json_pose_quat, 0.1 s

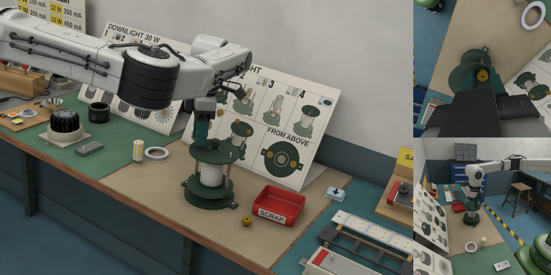R 739 -323 1005, 0 1 -100, 84 55 1, 35. Camera -275 -771 1552, 83 35 -44, 43 -90 10
{"arm": {"position": [0.739, -0.323, 1.005], "rotation": [0.000, -0.476, -0.879, -0.003], "gripper": 0.035}}

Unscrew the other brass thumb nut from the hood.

{"arm": {"position": [0.739, -0.323, 1.004], "rotation": [0.001, -0.665, -0.747, -0.001]}}
